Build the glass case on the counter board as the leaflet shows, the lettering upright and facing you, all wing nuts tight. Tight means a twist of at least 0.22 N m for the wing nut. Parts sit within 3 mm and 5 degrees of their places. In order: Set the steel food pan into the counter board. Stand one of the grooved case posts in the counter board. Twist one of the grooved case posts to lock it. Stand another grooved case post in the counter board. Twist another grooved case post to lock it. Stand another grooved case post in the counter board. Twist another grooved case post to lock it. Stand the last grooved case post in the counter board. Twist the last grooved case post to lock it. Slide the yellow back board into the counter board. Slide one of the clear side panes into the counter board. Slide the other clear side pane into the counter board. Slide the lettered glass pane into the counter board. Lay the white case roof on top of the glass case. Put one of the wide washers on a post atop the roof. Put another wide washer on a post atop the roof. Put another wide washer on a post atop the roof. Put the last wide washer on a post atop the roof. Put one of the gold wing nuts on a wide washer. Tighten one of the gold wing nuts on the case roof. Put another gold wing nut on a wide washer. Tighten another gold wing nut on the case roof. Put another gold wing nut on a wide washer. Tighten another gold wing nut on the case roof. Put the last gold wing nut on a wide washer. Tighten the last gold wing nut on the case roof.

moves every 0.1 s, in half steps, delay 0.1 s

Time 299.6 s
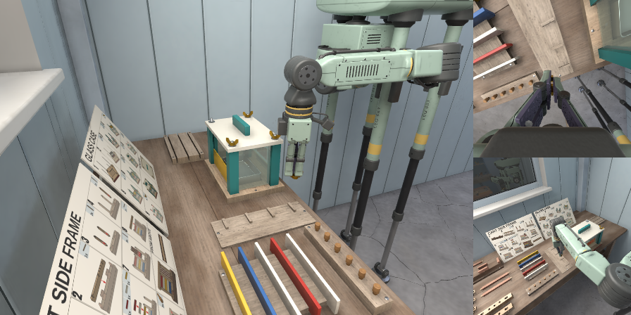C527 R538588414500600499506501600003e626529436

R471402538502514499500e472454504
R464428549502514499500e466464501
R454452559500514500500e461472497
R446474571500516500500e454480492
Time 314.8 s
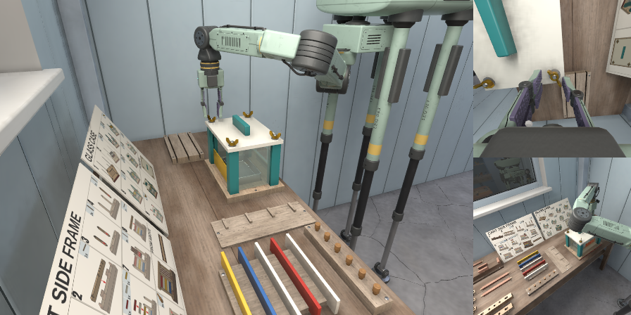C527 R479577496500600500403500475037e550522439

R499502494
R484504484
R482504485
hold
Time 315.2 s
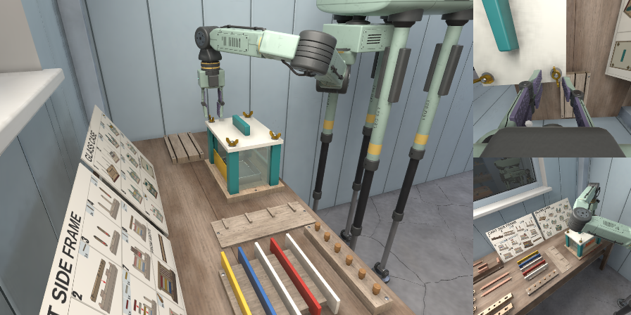C527 R480578496500600500404500472037e549522439

hold
R500500500500500500471
hold
hold
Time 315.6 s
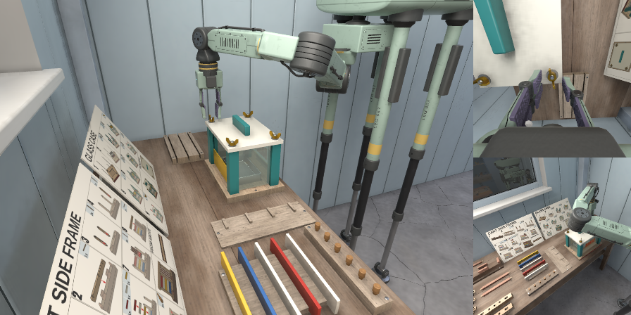C527 R478578495500600500404500473035e549523439

hold
hold
hold
hold
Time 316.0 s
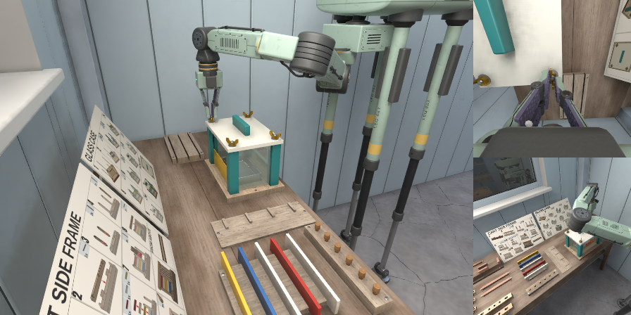C527 R478578495501600500404501473006e549523439

hold
R501498502501538502494
R503498501501578502500e499520494
R504500500498596501500
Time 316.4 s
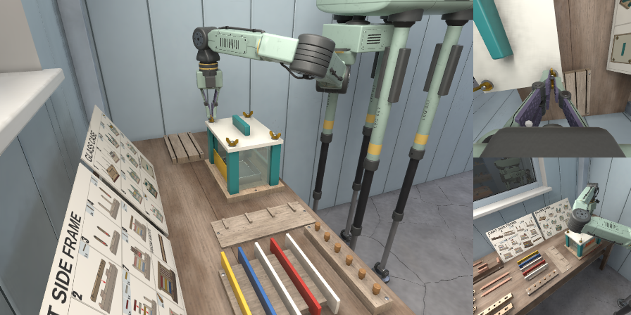C527 R478578495500600500400500490004e549524439

R503500498498596501500
R503500498500596500500e496528493
R502500496500594500500
R502500496500580500500
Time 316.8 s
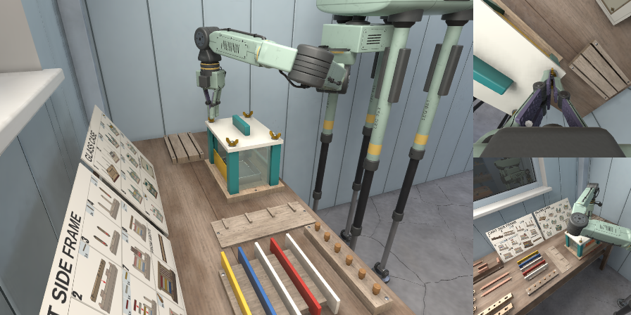C527 R479578495500600500417500556003e548530437

R501500497500564500500
R501500497500558500500e498512497
R501500497500556500500
R500500496500558500500e507484500
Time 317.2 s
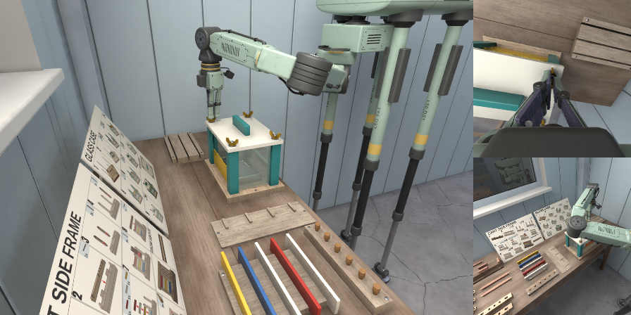C527 R480578494500600500452500588003e547534436

R500500496500558500500e507478500
R500500496500556500500
R500500496498554501500
R500500496498556501500
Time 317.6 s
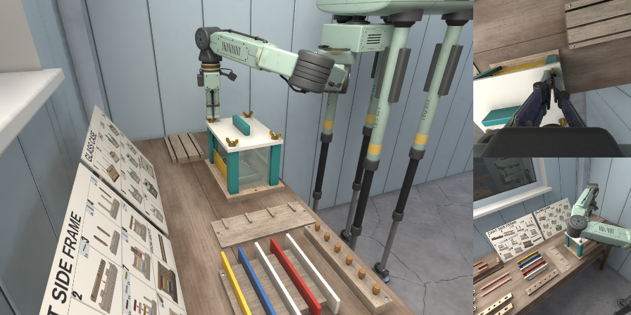C527 R480578494500600500486499599003e548533436

R498500497500556500500e497502502
R498500497500554500500e505480501
R498500497498554501500e506476503
R498500497498556501500
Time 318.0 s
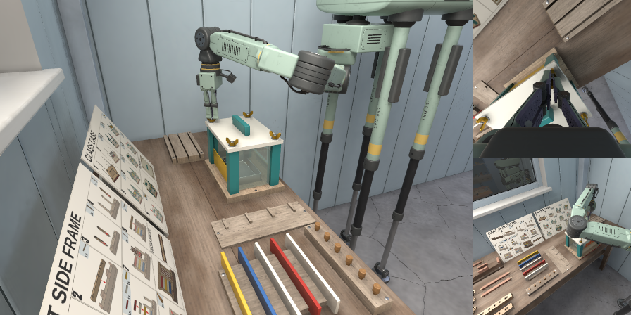C527 R480578493500600500531500595003e548533436

R498500497500556500500
R498500497500556500500
R498500497500556500500e497504499
R498498497500556500500e505480501
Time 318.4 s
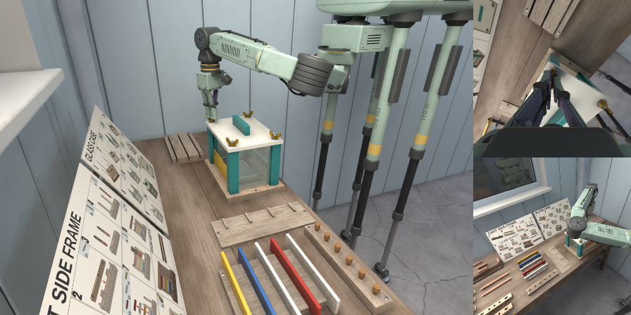C527 R480578492500600500566500575003e548535436

R498498497498552501500e506474503
R498498497498542501500
R498498497498528501500
R500500500500488500500
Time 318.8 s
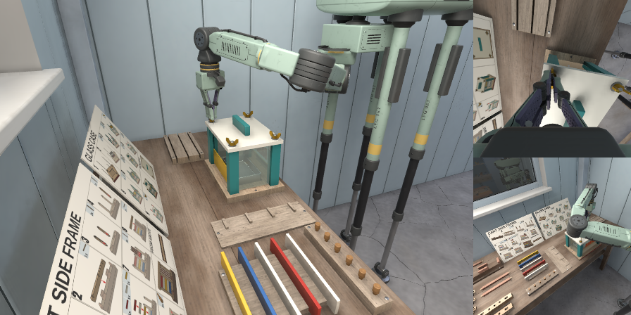C527 R479578492500600500587500550003e549532436

hold
hold
hold
hold
R502496499500512500500
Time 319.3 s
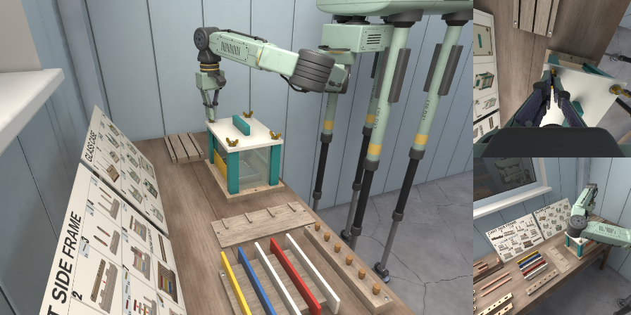C527 R479578492500600500583500555003e549532436

R501496497500524500500
R499496498500532500500
R499496498500532500500
R499496498500524500500
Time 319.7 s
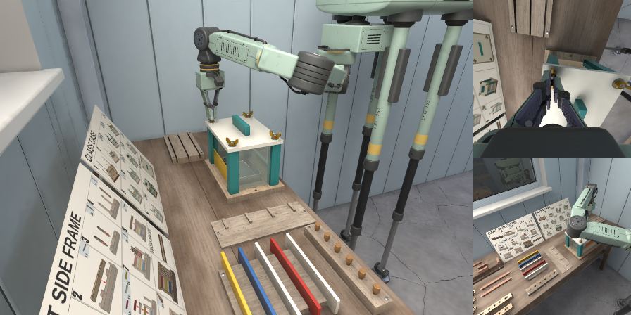C527 R479578492500600500590500544003e548534436

Re500494500
hold
hold
hold
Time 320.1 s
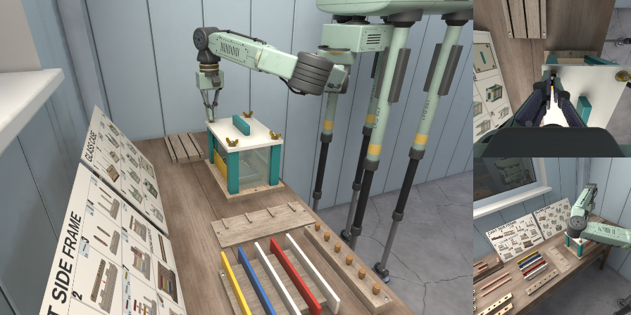C527 R479578492500600500593500536003e548534436

R500500500500500500500
hold
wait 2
R500500500500502500514
R500500500500502500510
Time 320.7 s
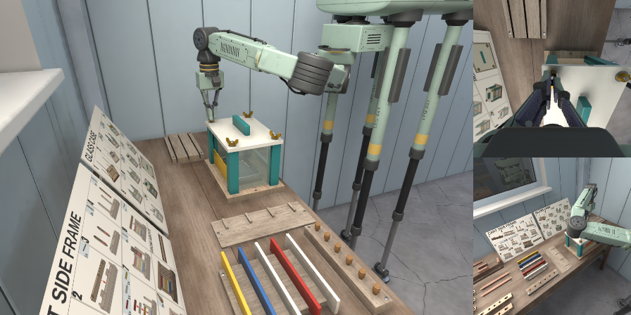C527 R479578492500600500593500536003e548534436

hold
hold
hold
hold
hold
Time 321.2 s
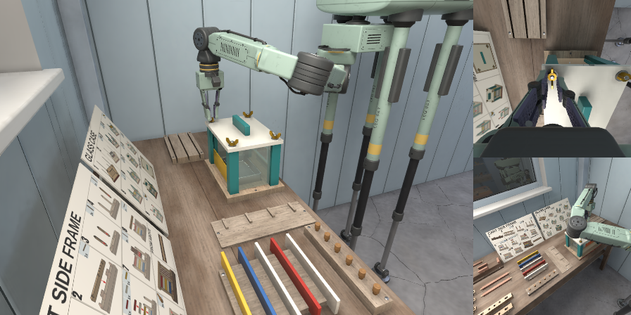C527 R479578492500600500594500535016e548534436

hold
R500494500
R500490500500502500500
hold
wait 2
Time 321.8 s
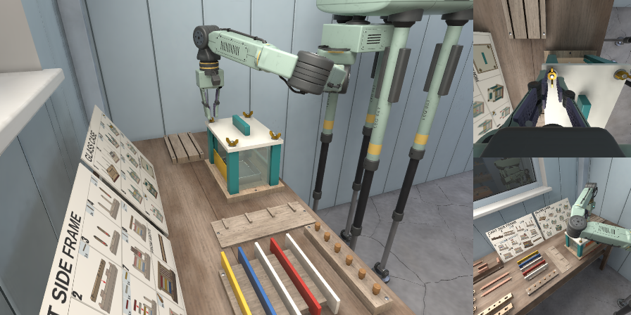C527 R479577492500600500594500534016e548533436

R502490499
R502476499
R503460501e503474505
R506450503498500501540e508456509
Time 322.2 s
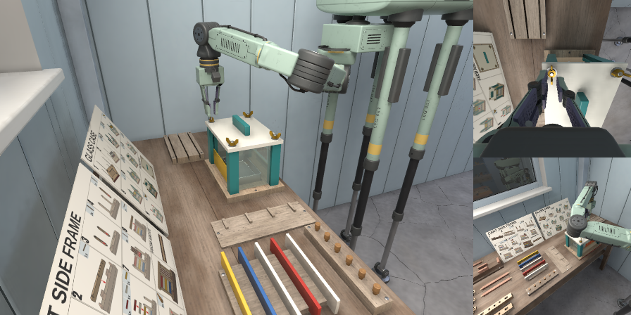C527 R479574492500600501594500534016e548532436

R521442509498500501540e515454505
R538444513500500500540e520464502
R550446517502500499538e525468499
R552450518
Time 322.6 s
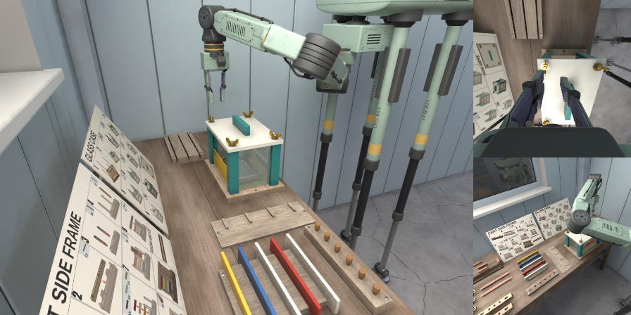C527 R484563494500600500594500534029e551524438

R544462516
R529474511499500498500
R515488505
hold
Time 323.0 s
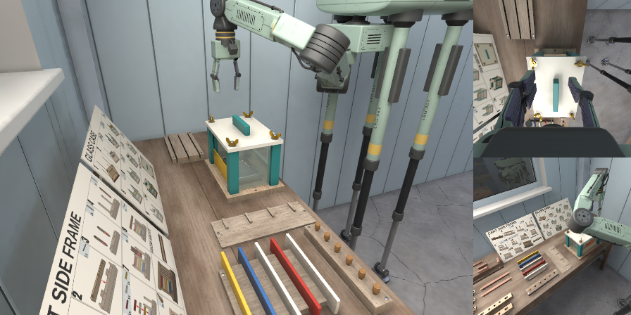C527 R493555497500600500594500534060e555520437

hold
R500500500
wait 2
R500502500
R500504500
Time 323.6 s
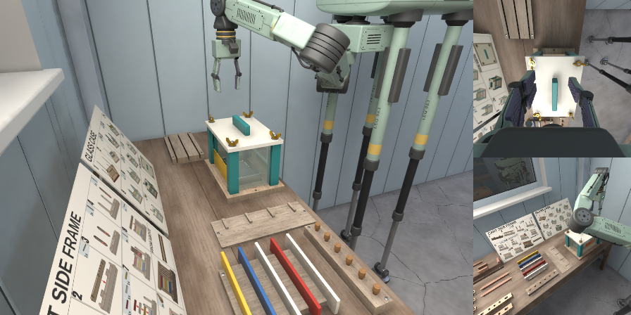C527 R493554497500600500594500534060e555519437

hold
hold
hold
hold
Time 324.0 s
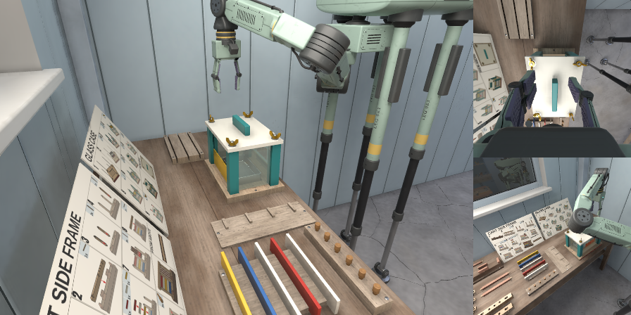C527 R493555497500600500594500534060e555520437

hold
hold
hold
hold
